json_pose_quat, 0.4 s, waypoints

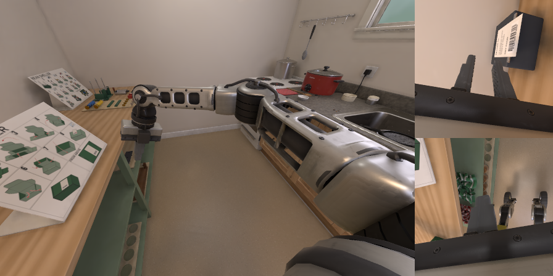R 536 -1 161, -1 38 -93, 2 -93 -38, 0. L 425 764 137, 67 73 -14, -9 -11 -99, 28. Base. Head -29 35. Camera 117 -42 484, 71 -39 -58, -48 -88 0
{"right": {"position": [0.536, -0.001, 0.161], "rotation": [0.192, -0.981, -0.011, 0.003], "gripper": 0.000}, "left": {"position": [0.425, 0.764, 0.137], "rotation": [0.611, -0.705, 0.271, -0.238], "gripper": 0.028}, "base": [0.000, 0.000, 0.000], "head": [-0.500, 0.619]}

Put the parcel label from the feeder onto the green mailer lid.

{"right": {"position": [0.536, -0.001, 0.160]}, "left": {"position": [0.431, 0.762, 0.124], "rotation": [0.615, -0.699, 0.272, -0.243]}}
